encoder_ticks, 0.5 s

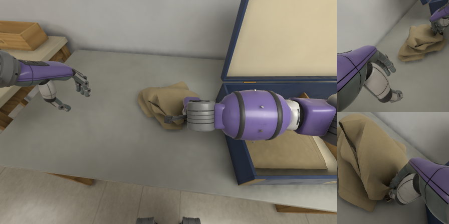R joints 92 37 -96 119 19 -83 95, 477 -74 36, 7 -1 -100, 99 -8 7, 0, tips 15 47 120, 20 60 125, 3 55 123, -12 54 121. L joints 85 88 -54 133 80 -56 18, 418 256 213, 0 0 -100, -87 49 0, 45, tips 15 -17 124, 21 -77 125, 4 -77 125, -12 -77 122. Torso joints 399. Base. Head 0 55. Camera 169 0 508, 57 0 -82, 0 -100 0
3096,2473,954,3401,2265,1101,3130,0,15,47,120,20,60,125,3,55,123,-12,54,121,3016,3048,1428,3564,2953,1405,2257,45,15,-17,124,21,-77,125,4,-77,125,-12,-77,122,399,0,0,2048,2049,2674

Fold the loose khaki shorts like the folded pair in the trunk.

3139,2469,981,3439,2323,1053,3119,0,19,68,109,20,40,117,4,49,121,-12,53,121,3015,3048,1427,3563,2952,1406,2258,45,15,-17,124,21,-77,125,4,-77,125,-12,-77,122,400,0,0,2048,2048,2674
